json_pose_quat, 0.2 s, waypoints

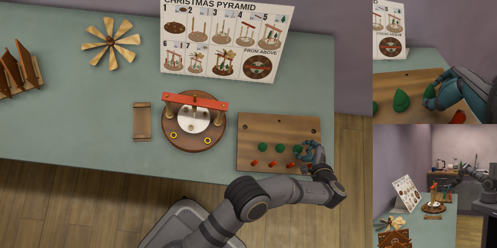R -9 -539 51, 62 1 -79, 0 -100 -1, 21, tips 13 15 104, 13 62 105, 5 37 63. Base. Camera 124 -114 1192, 18 -20 -96, -76 -65 -1
{"arm": {"position": [-0.009, -0.539, 0.051], "rotation": [0.004, -0.945, 0.000, -0.326], "gripper": 0.021, "thumb": [0.013, 0.015, 0.104], "index": [0.013, 0.062, 0.105], "middle": [0.005, 0.037, 0.063]}, "base": [0.000, 0.000, 0.000]}

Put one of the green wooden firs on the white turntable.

{"arm": {"position": [-0.008, -0.539, 0.050], "gripper": 0.016, "thumb": [0.013, 0.019, 0.104], "index": [0.013, 0.058, 0.105]}}
